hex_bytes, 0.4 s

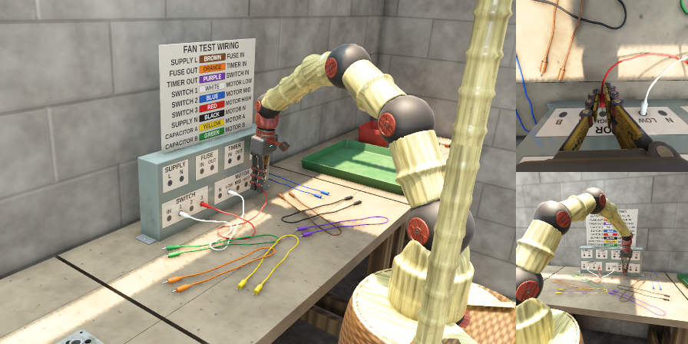R 29 607 1521, -7 100 5, -58 0 -82, 10. Base. Camera 681, 1 35 94, 100 -4 0

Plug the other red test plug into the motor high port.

79581280E800800800FFF800800800
